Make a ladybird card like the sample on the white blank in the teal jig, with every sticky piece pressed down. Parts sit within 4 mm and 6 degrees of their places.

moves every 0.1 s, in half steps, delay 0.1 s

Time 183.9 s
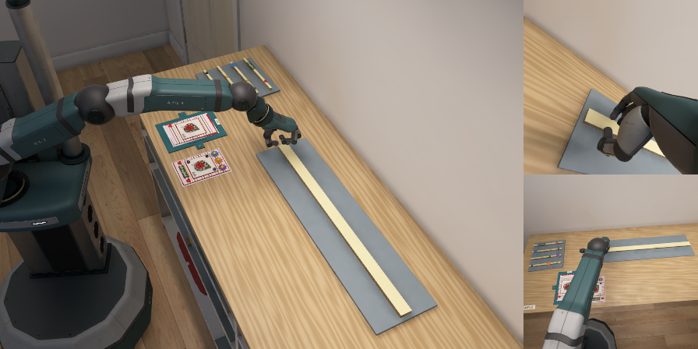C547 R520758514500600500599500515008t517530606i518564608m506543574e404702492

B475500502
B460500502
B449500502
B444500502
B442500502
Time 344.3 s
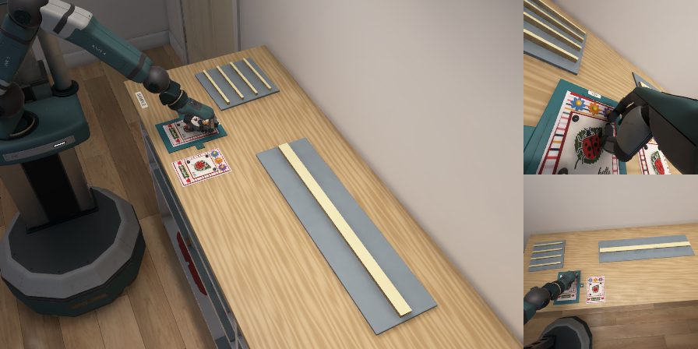C547 R459769542500600500600500496002t517533606i519557608m506543569e359665543

Rm500501503
Rm500500502
R500492500m500500502
R500486500m500500502
Rm500500502
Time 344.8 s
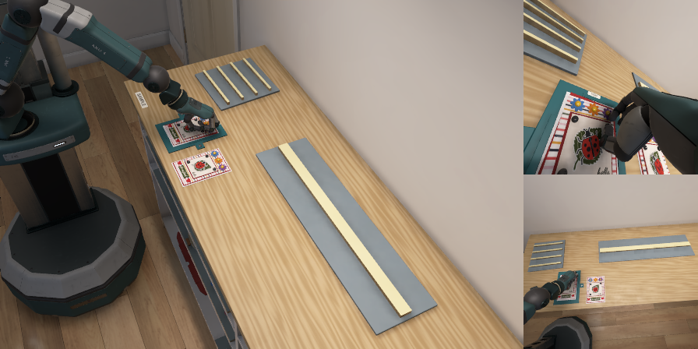C547 R459768542500600500600500496003t517534606i518560608m506543572e358664543

R499496498m500500502
hold
hold
Rt501504500i501495500
hold
R498500499t500504500i501495500
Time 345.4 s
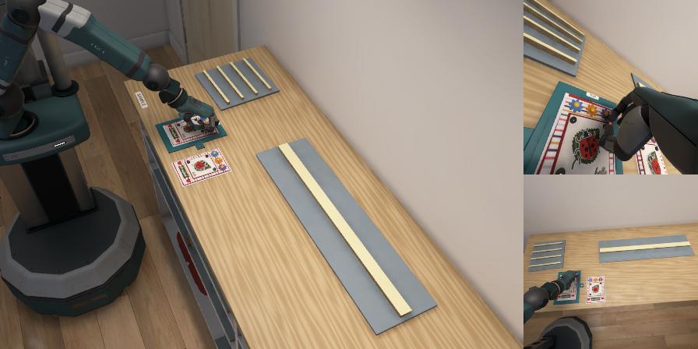C547 R459768542500600500600500496000t518537606i519557608m506543574e358664543

Ri501495500
R500506500i500495499
R500510500t500501500
R500510500t500499499i500498499
R500508500t500501499i500497499m500500497
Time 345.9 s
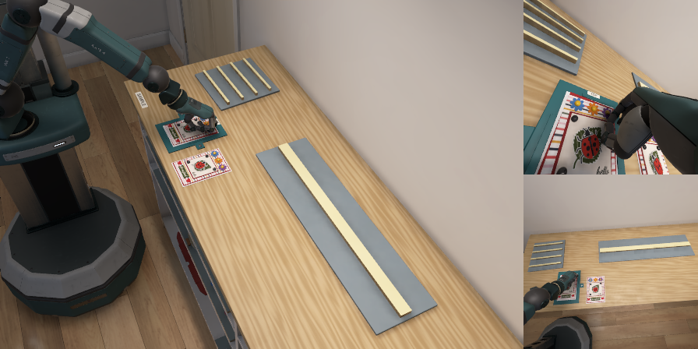C547 R459769542500600500600500496000t518539606i519552607m506543574e359664543

hold
Rm500500497
R498506499i500499500m500500497
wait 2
R499498498501502502500m500500499
R499484498t501500500i500501500m500500501
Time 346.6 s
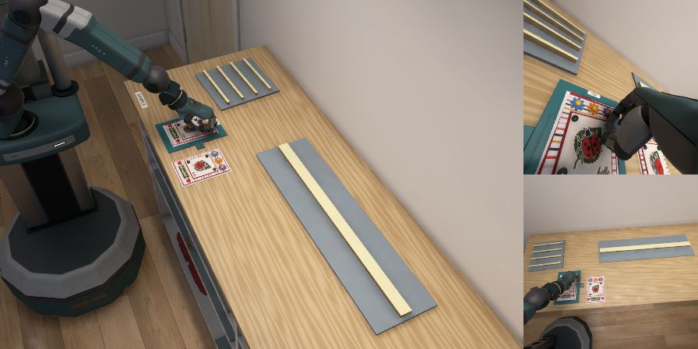C547 R459769542500600500600500496000t517538605i519550607m507543569e359665543

R497456490500502500500t500499501i499505501m500500502
R491432478500504500500t500496501i499509501
R482428451500510500500t499484500i498518500m500500502
R478438431500514500500t497479503i497521502m500500502
R477450429500514500500i498518501m500500502
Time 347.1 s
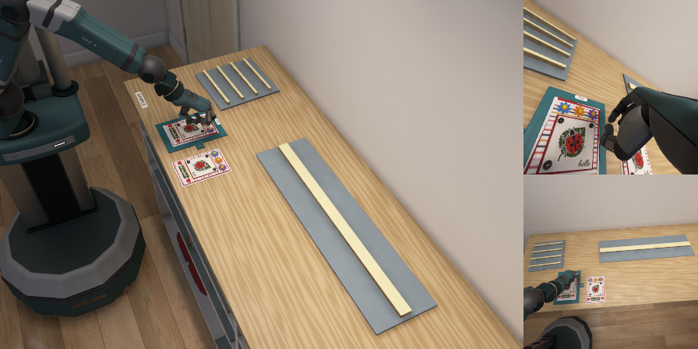C547 R457755535500600500600500490009t517529607i518564608m507543571e350660541

R481462443500512500500t499491501i498512501m500500503
R488480466t500495500
hold
hold
hold
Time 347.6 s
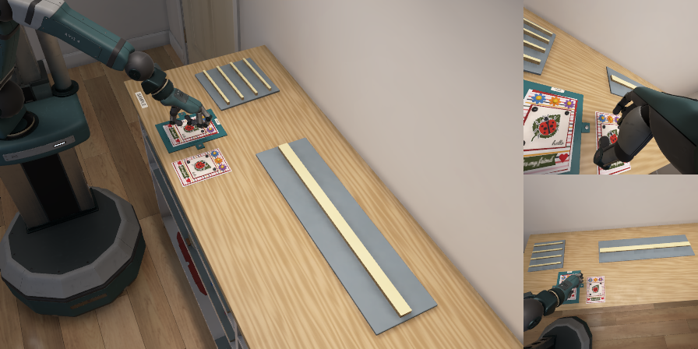C547 R454749525500600500599500483031t516515609i515579609m507543575e346658539

R499500498
hold
hold
hold
hold
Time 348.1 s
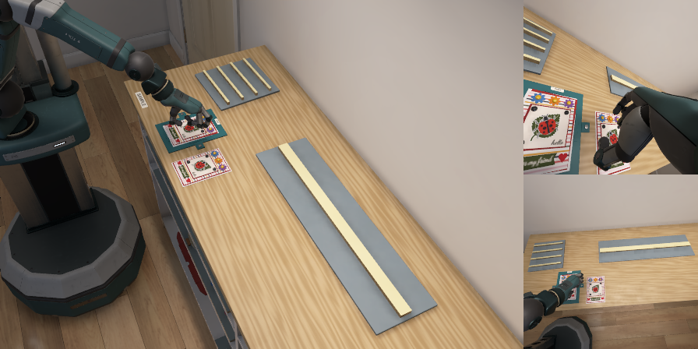C547 R454749525500600500599500483032t516515608i515580609m507543575e346658539

hold
hold
hold
hold
hold
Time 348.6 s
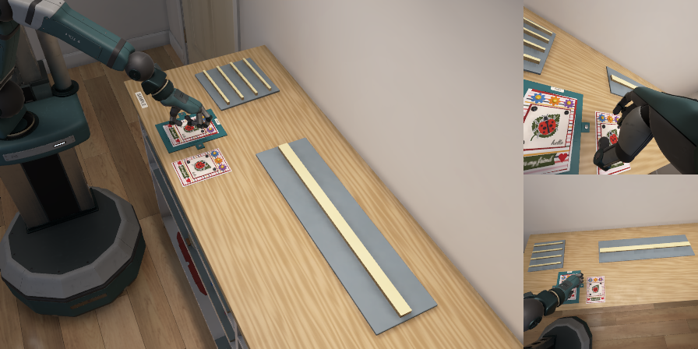C547 R454749525500600500599500483032t516515608i515580609m507543575e346658539

done
